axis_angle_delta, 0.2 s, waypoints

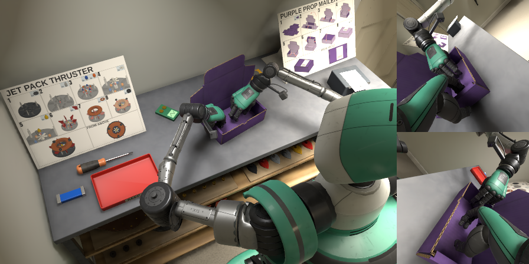R 561 -37 19, 15 3 -99, -18 98 1, 34, tips 15 22 124, 24 71 125, 6 71 125, -10 40 66, -21 39 59. L 537 98 32, 17 0 -98, -17 99 -3, 26, tips 15 -26 125, 24 -67 125, 6 -68 125, -10 -41 58, -22 -40 58. Base. Camera -149 503 1035, 55 -27 -79, -43 -90 1

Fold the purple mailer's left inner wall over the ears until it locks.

right position: 0.0 -0.1 -1.3; rotation: -0.94 0.28 0.19 1.3; gripper: 3.8; thumb: 0.0 0.0 0.0; index: 0.2 0.9 0.1; middle: 0.0 0.0 0.0; ring: 0.0 0.0 0.0; little: 0.0 0.0 0.0
left position: 0.2 0.3 -1.3; rotation: 0.04 1.00 0.01 1.5; gripper: 1.6; thumb: 0.0 -0.7 0.0; index: 0.0 0.4 0.0; middle: 0.0 0.5 0.0; ring: 0.0 0.0 1.0; little: 0.1 0.1 0.2
